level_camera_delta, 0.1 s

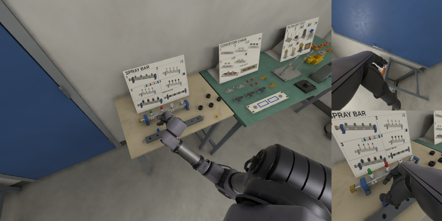R -36 705 396, -58 81 9, 36 15 92, 14, tips 15 26 124, 22 67 126, 5 44 74, -11 40 66, -27 37 59. L -500 726 -164, -66 72 -18, 66 45 -61, 96, tips 15 12 123, 26 -105 124, 5 -106 125, -16 -106 122, -40 -102 103. Base. Head -53 56. Camera 1655, 0 83 56, 100 0 0

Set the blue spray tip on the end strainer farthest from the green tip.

R498516481501485502499t500500500i500500500m500500500r500500500l500500500 L500500500
